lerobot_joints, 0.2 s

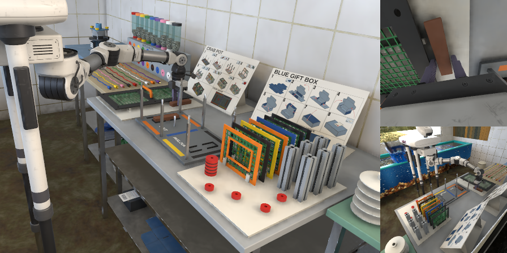R joints -49 96 104 56 77 82 -7, 862 245 828, 0 0 -100, 3 -100 0, 37. Torso joints 583. Base. Camera 1 -1107 1405, 53 75 -41, 83 -55 6
{"j1.pos": -48.6, "j2.pos": 96.2, "j3.pos": 104.1, "j4.pos": 56.0, "j5.pos": 76.8, "j6.pos": 82.1, "j7.pos": -7.4, "grip.pos": 33, "t1.pos": 583.1, "forward.pos": 0.0, "left.pos": 0.0, "turn_left.pos": 0.0}

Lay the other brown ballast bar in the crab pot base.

{"j1.pos": -48.5, "j2.pos": 96.2, "j3.pos": 104.1, "j4.pos": 55.9, "j5.pos": 76.7, "j6.pos": 82.1, "j7.pos": -7.3, "grip.pos": 0, "t1.pos": 583.1, "forward.pos": -0.2, "left.pos": -0.1, "turn_left.pos": 0.0}
